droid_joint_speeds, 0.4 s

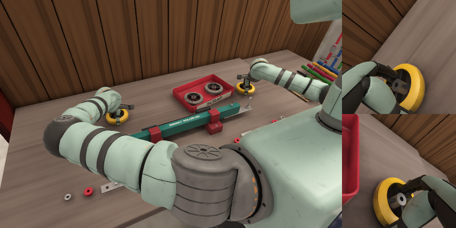R joints 40 52 -30 88 54 -95 96, 578 -380 20, 0 0 -100, 80 -61 0, 68, tips 13 -1 104, 18 79 106, 4 80 105. L joints 72 59 -81 76 76 -42 49, 635 291 21, 0 0 -100, -99 14 0, 69, tips 12 1 105, 18 -80 105, 3 -80 105. Torso joints 242. Base. Camera -55 344 636, 67 -31 -67, -41 -91 1

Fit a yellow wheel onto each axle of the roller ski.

[0.00, 0.00, 0.00, 0.00, 0.00, 0.00, 0.00, 0.15, 0.000, 0.000, 0.000, 0.000, 0.003, -0.003, 0.000, 0.000, 0.000, 0.00, -0.01, 0.00, 0.00, -0.01, 0.00, 0.01, 0.15, 0.000, 0.000, 0.000, -0.003, 0.000, 0.000, 0.000, 0.004, 0.000, 0.000, 0.000, 0.000, 0.000]
